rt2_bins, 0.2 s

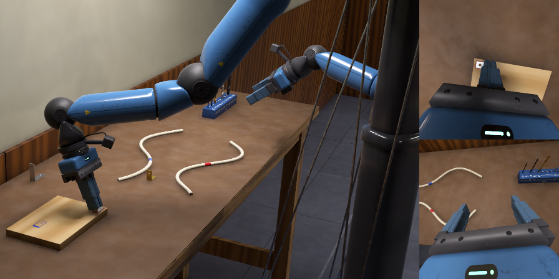R 457 -97 150, 66 42 -62, 57 -82 5, 94. L 268 604 42, -35 -17 -92, -44 90 0, 2. Base. Camera -987 1409 768, 69 -63 -35, -66 -75 6

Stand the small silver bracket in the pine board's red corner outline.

0 128 128 128 128 128 128 0 128 128 128 128 128 128 158 128 128 128
